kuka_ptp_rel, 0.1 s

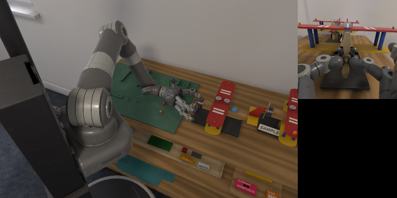R joints -53 77 -21 95 -93 88 -131, 605 49 851, 50 -87 0, -87 -50 -1, 12, tips 0 -21 158, 30 95 177, 0 14 160, -30 95 177. Torso joints 772. Base. Camera -50 -518 1636, 40 63 -67, 84 -55 -2

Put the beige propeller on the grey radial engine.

PTP_REL {A1 0.06, A2 0.01, A3 -0.03, A4 0.03, A5 -0.04, A6 -0.08, A7 0.07}
GRIP(10.4)
SET_thumb({thumb_x 0.0, thumb_y -4.4, thumb_z 2.0})
SET_middle({middle_x 0.0, middle_y 8.4, middle_z 3.9})
